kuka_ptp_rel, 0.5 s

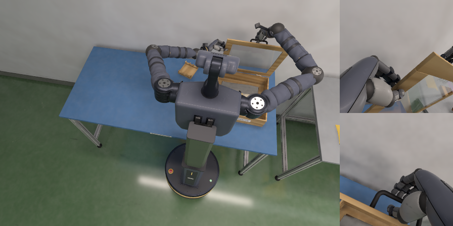R joints 103 53 -94 93 80 -62 48, 633 -244 1329, 0 20 -98, 100 -2 0, 22, tips 15 29 124, 21 65 125, 4 65 125, -12 66 122, -28 68 109. L joints 80 30 -106 89 114 20 40, 619 -66 1250, 4 -97 -25, -98 1 -21, 3, tips 15 -35 124, 21 -53 125, 4 -54 126, -12 -54 122, -27 -49 110. Torso joints 934. Base. Camera -513 24 2341, 45 14 -88, 23 -97 -4

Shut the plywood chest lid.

R: PTP_REL {A1 -0.13, A2 -0.06, A3 -0.01, A4 -0.20, A5 -0.03, A6 0.14, A7 -0.13}
R: GRIP(14.6)
R: SET_thumb({thumb_x 0.6, thumb_y 5.2, thumb_z 0.1})
R: SET_index({index_x 0.1, index_y -5.3, index_z 0.5})
R: SET_middle({middle_x 0.0, middle_y -4.0, middle_z 0.0})
R: SET_ring({ring_x 0.0, ring_y -5.0, ring_z 0.0})
R: SET_little({little_x -0.1, little_y -4.9, little_z 0.0})
L: GRIP(0.0)
